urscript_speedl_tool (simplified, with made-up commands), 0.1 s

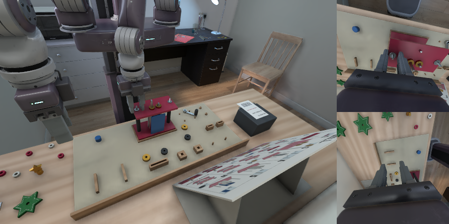R -216 262 232, 0 100 0, -46 0 89, 37. L -95 353 431, 0 100 0, 90 0 43, 27. Base. Camera 497, 3 65 76, 100 -5 0

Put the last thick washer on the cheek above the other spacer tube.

right: speedl(in_tool([0.000, 0.000, 0.000, 0.00, 0.00, 0.00]), a=5)
right: rq_move(154)
left: speedl(in_tool([0.000, 0.000, 0.000, 0.00, 0.00, 0.00]), a=5)
left: rq_move(169)
set_base([0.000, 0.000, 0.00])
